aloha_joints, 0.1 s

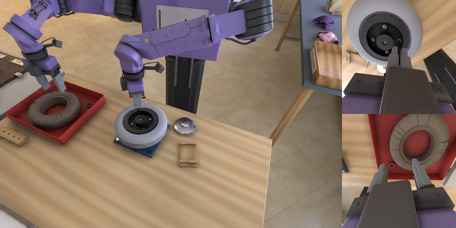R joints 124 87 60 112 -49 -114 62, 430 -420 171, 0 0 -100, 0 -100 0, 56. L joints 112 0 70 89 -42 -85 40, 414 -98 143, -1 0 -100, -91 -41 1, 8. Torso joints 712. Base. Camera 888 120 637, -67 -13 -73, -21 98 2
[1.956, -0.007, 1.218, 1.557, -0.724, -1.478, 0.702, 0.09, 2.169, 1.510, 1.048, 1.953, -0.858, -1.986, 1.088, 0.60, 0.712, 0.000, 0.000, 0.000]

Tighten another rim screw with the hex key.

[1.831, 0.033, 1.332, 1.551, -0.817, -1.609, 0.110, 0.00, 2.169, 1.509, 1.048, 1.953, -0.858, -1.987, 1.088, 0.60, 0.712, 0.000, 0.000, 0.000]
